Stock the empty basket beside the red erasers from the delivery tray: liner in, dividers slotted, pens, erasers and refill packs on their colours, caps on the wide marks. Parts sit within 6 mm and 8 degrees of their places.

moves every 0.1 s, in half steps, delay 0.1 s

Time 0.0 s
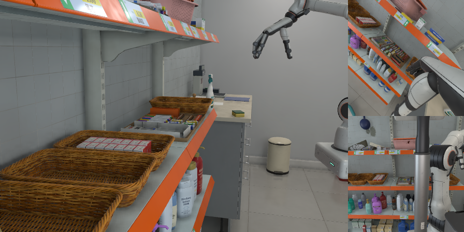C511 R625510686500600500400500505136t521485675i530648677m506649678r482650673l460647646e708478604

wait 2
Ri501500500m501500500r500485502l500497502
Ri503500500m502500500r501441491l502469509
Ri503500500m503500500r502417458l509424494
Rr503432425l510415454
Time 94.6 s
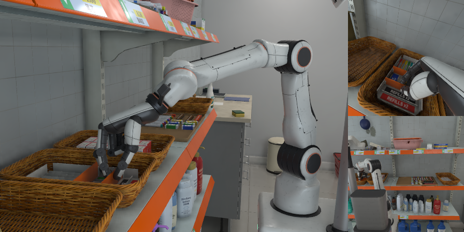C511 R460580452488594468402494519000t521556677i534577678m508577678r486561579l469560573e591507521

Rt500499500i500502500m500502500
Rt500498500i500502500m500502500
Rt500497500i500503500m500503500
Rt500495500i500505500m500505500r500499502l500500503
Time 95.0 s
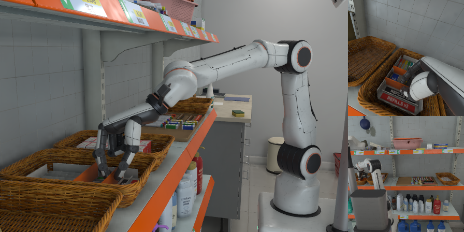C511 R460581452488594468402494519004t521554677i534579678m508579678r486561579l469560573e591507521

Ri500504500r500497509l501497507
Rr500498507l502495506
Rl501497506
Rr500498505l500500504
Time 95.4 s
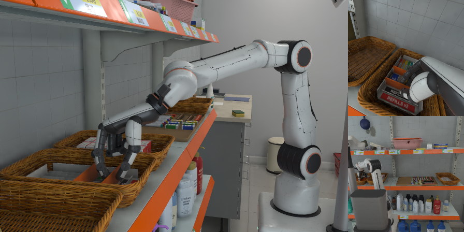C511 R460581452488594468402494519012t521550677i534584678m508584678r486558587l470556579e591507521

Rl500501504
Rr500499504l501500503
Rr500500503
Rr500501502
R503488503
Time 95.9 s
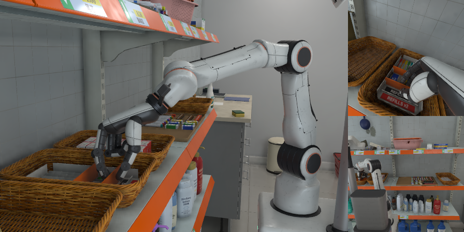C511 R460581452488594468402494519012t521550677i534584678m508584678r486556592l470556584e591507521

R503472503
R504460518499502502500
R504456540499508502500
R507456560499514504500
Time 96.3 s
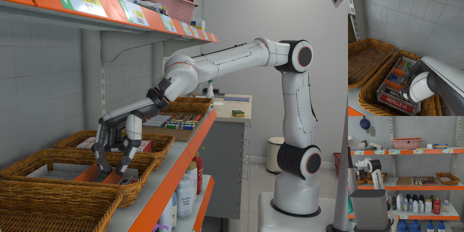C511 R461576453488594468402494520012t521550677i534584678m508584678r486557593l470556584e592507522

R508462569499516504500
R506472562499514502500
R504482546499510502500
R502490529
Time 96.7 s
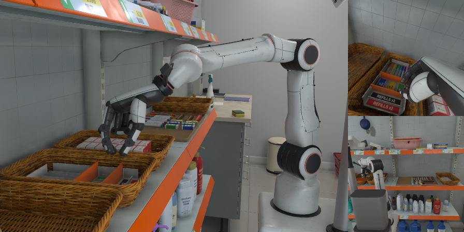C511 R461568466482593468405492530012t521550677i534584678m508584678r486557593l470556584e599506526

R502496511502502501500
hold
hold
hold
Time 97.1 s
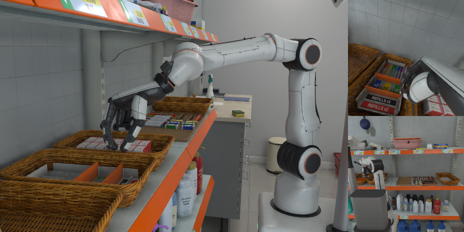C511 R461567470481593469406491532012t521550677i534584678m508584678r486557593l470556584e601506527

R503498503t500497501i500504502m500499499
Rt500482503i499521504m499487487
Rt500459503i496542503m499475462
Rt501450500i492552498m500481443
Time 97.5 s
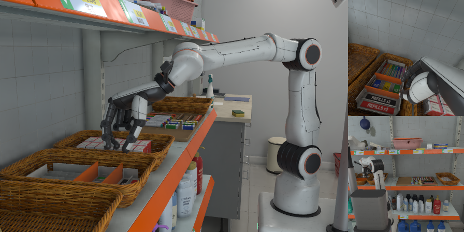C511 R461567470481593469406491532026t521539679i534598681m508574669r486557593l470556584e601506527

Rt501455496i493541495m501492450
Rt500473495i491522494m501503468
hold
hold
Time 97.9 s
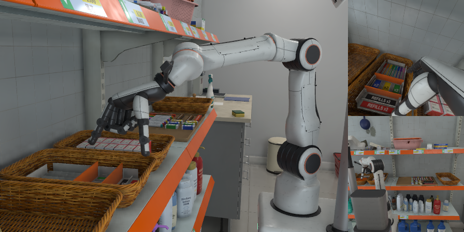C511 R461567470481593469406491532095t521487676i523645677m508561608r486557593l470556584e601506527

R502498505t500501500i499499500
R504494523500506500500t500507501i500494501
R506490547498514499500t500512501i500489500
R509488567497520501500t500514500i500492499
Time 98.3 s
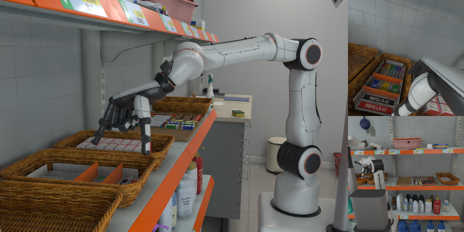C511 R462566473480593470407491535088t521490676i521637680m508562605r486557593l470556584e601505527

R512488577499522502500t500512500i500495498
R512492581501522503500t500512500i500493499
R510492581501522503500t500514500i500489500
R509494585501524503500t500513500i500487500
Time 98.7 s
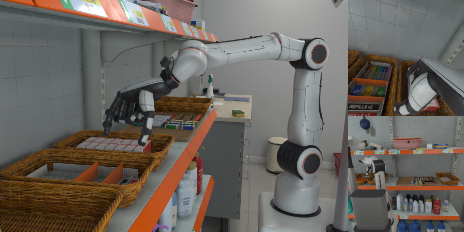C511 R463565489474592472414490550067t522507676i521627678m508562605r486557593l470556584e608505530

R509496583502522501500t500511500i500487499
R509498583502522501500t500509495i500488491
R509498585501522503500t500510488i501488484
R509496585501522503500t500508485i502489481
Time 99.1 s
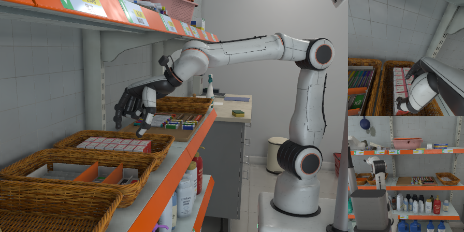C511 R464564507468592476423490563042t522522674i522608672m508562605r486557593l470556584e613505532

R508498582501522503500t500503491i502490488
R508498582501522503500t502505489i502490495
R508498582502522501500t502510492i501490499
R509500583502522501500t502512494i502488500
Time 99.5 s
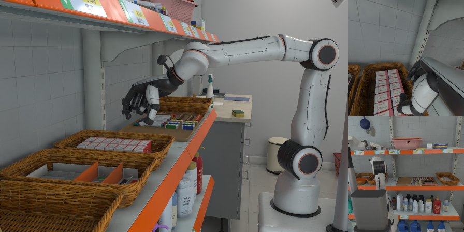C511 R465563525463591481434489575026t523531658i524595657m508562605r486557593l470556584e617506532

R508500582501522503500t501509499i500495500
R509500585499522502500i500495500
R508502582500522500500t500506500i500497500
R508502580503522499500t500502500i500499500
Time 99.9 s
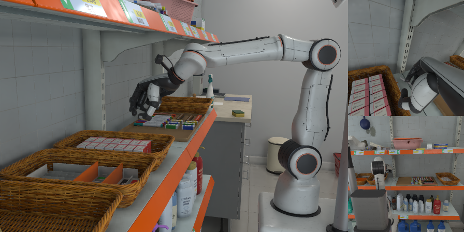C511 R467564544459590486447489584011t524542655i525587657m508562605r486557593l470556584e618506531

R506504579503522499500t500500499i501496498m500500499r500500499l500500499
R506506581501522498500t500501500i500498500m500500501r500500501l500500501
R506510581501522496500t500504500i500498500r500500501
R506514581504522495500t500505500
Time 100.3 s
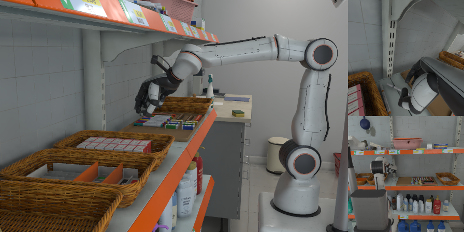C511 R468565561459591493461490591008t524544654i526585657m509561605r486557594l470556585e615505530

R505514577504522495500t500502499i500498499m500501500l501500499
R505518579504524495500t501504498i501494497m500500497r500501497l501500497
R505518577504522495500t500499500i500499499m500501500r499500500l501500500
R505522579504522495500t500502500i500498499m500500499r500500499l500500499
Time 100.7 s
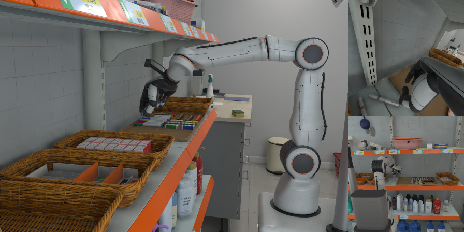C511 R469569579462592500476490596001t525549653i526581655m509562603r486557592l470556583e609505530

R505522577506522496500t499500502i499503502m500500502r500500501l500500501
R505522579506522496500t500501501
R505524577506522496500r500500501
R504524574506522496500
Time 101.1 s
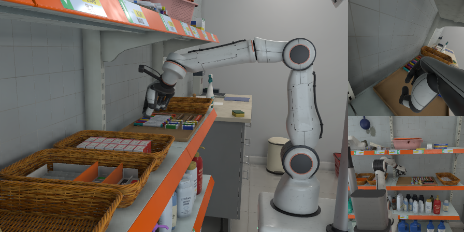C511 R470574596466594508491488599002t524549655i525584657m509561605r486557593l470556584e600506532

R506524575506522496500
R505524577508520497500
R503524576508520497500i501500500
R503526576507520498500
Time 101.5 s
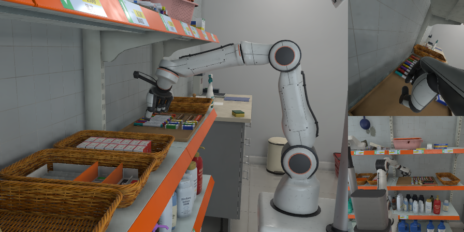C511 R471579613471594516505484599002t524549655i525584657m509562605r486557594l470556584e591507536

R505524572507520498500
R505520560507518498500i499500500
R502514546506514500500
R501508530504508500500
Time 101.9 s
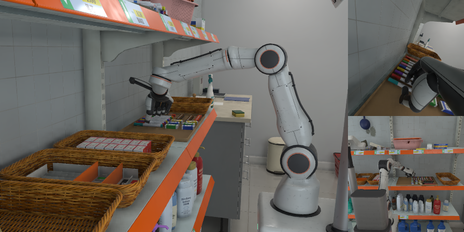C511 R472585628475594523518481596002t525549655i526584657m509562605r486557594l470556584e581510541

R502506518503504499500
R502502507
hold
R503498499
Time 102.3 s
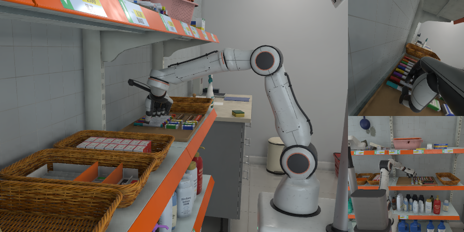C511 R472586632476594525521480596002t525549655i525584657m509562605r486557594l470556584e578511543

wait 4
R503498497
hold
hold
hold
R500500500
R499504497
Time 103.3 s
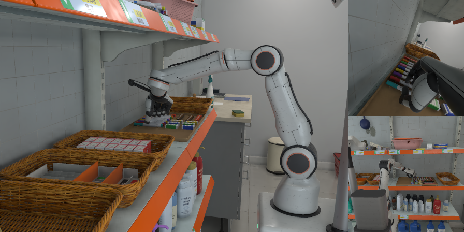C511 R472586632476594526521479596002t525549655i525584657m509562605r486557594l470556584e579511543

R497506497
R497508497
R499510497
R501510498
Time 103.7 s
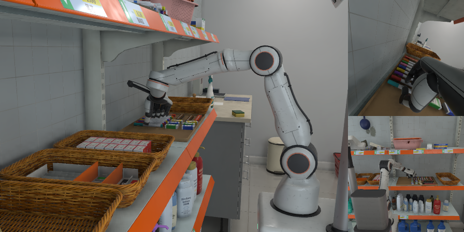C511 R471587631476594526521479596002t525549655i525584657m509562605r486557594l470556584e578512543

R501508498
R503508499
R502510501
R502506501
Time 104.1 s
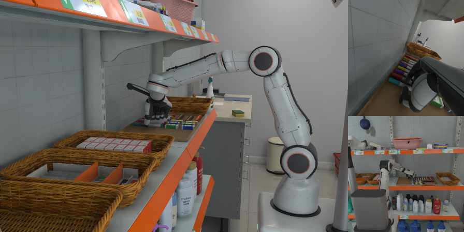C511 R471590631476594525521479596002t525549655i525584657m509562605r486557594l470556584e577512543

hold
hold
Rt500504500i501495500
Rt500505500
Ri501494500
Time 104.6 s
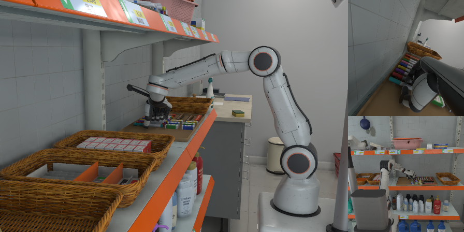C511 R470591631476594525521479596001t525550655i526584657m509562605r486557594l470556584e577512544

Rt500499500i500498499
Rt500501498i500496497m500500499r500500499l500500499
R503500499t500504497i500495496m500500495r500500496l500500496
Ri501495497l501501496
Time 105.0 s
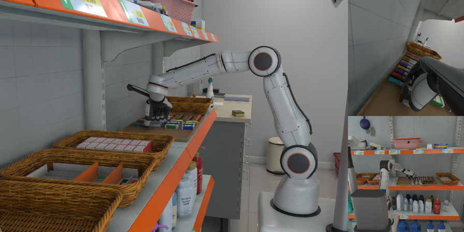C511 R470591631476594525521479596000t525552655i526581657m509562605r486557594l470556584e577512544

Rm500500495r500500496l501501496
Rm500500496r500500496l501501496
Rm500500496r500500496
Rm500500496r500501496l500501497
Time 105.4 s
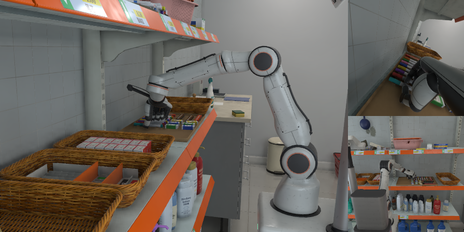C511 R471591631476594525521479596000t525552654i526581657m509562599r486557588l470557579e577512544

R503492499m500500496r500501496l500501497
R501476496m500500496r499501496l500501497
R499464485m500500496r499501496l500501497
R493460461
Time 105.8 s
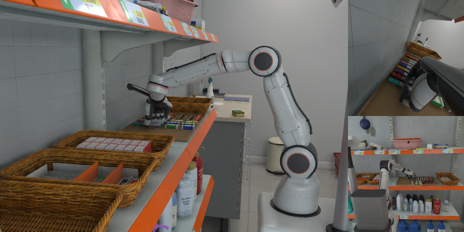C511 R471589631476594525521479596000t524552654i526581657m509562593r486558583l470558575e577512543

R488466436m500501497r500502498l500501498
R483468415
R481470408
R482472406498500499500m500501500r499502499
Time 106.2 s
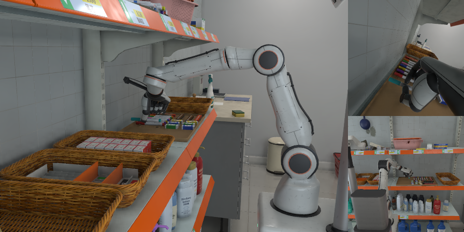C511 R468582618476593526521479595000t524552654i526581657m509563589r486559580l469559572e579510539

R481474408
R480472405496498499500
R481472403
R480474405
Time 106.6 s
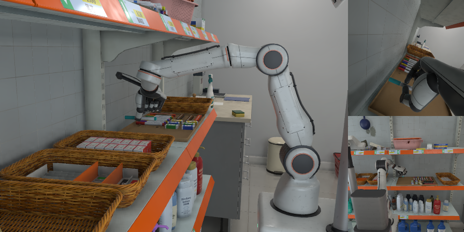C511 R464576598476594526521479596000t524552654i526581657m509564589r485561579l469560572e579510535

R479478409
R479482413498498499500
R484486423
R487488444
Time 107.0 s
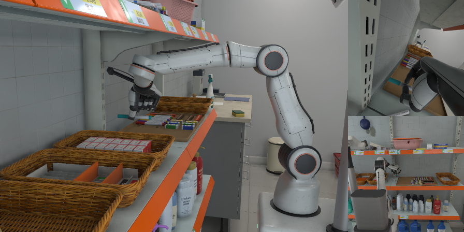C511 R459571578476594525520479596000t524552654i526581657m509564589r485561579l469560572e576511530

R492492465
hold
R501498498497498501500
hold
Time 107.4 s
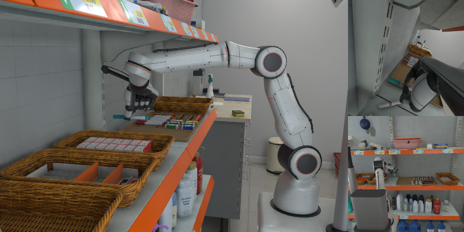C511 R457569569476594525520479596000t524552654i526581657m509564589r485561579l469560572e574512528

hold
hold
hold
R504498501
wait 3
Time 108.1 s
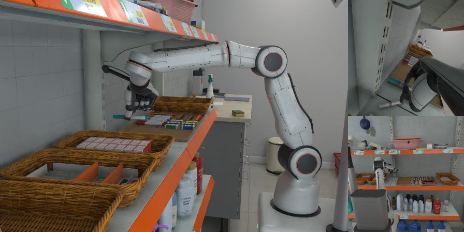C511 R457569569476594524519480596000t524552654i526581657m509564589r485561579l469560572e575512528

B500506500
B500517500
B500532500
B500545500
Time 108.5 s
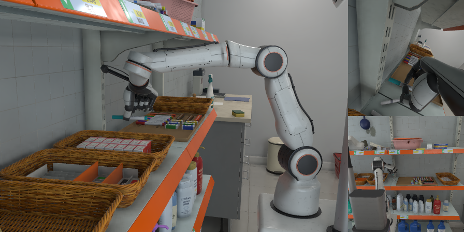C511 R456569565476594524519481596000t524552654i526581657m509564589r485561579l469560572e574512525

B500554501
B500558501
B501560501
B501557500
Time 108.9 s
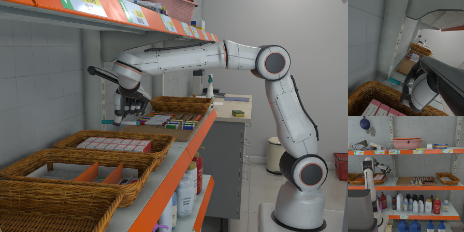C511 R450569541476594524519480596000t524552654i526581657m509564589r485561579l469560572e569512504

B500550500
B500542501
B500529501
B500515500
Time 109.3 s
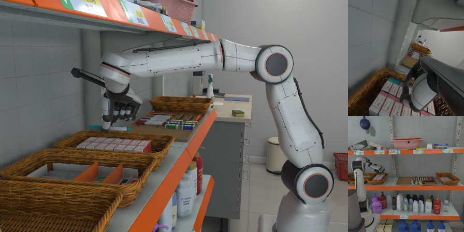C511 R445569521476594524519480596000t524552654i526581657m509564589r485561579l469560572e563512482

hold
hold
hold
hold
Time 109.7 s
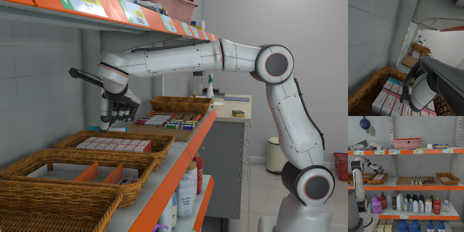C511 R444569520476594524519480596000t524552654i526581657m509564589r485561579l469560572e562512479

R494498481
R487498461497500501500
R478496434496498500500
R471496418494498500500
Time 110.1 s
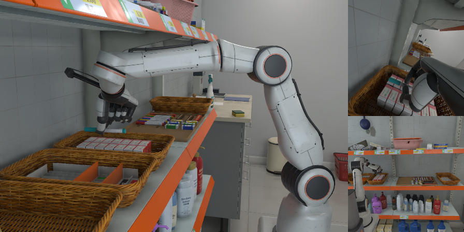C511 R442569513475594523519481596000t524552654i526581657m509564589r485561579l469560572e560512478

R467500406494498500500
R466504404493498502500
R468508404493498502500
R468512404493498502500
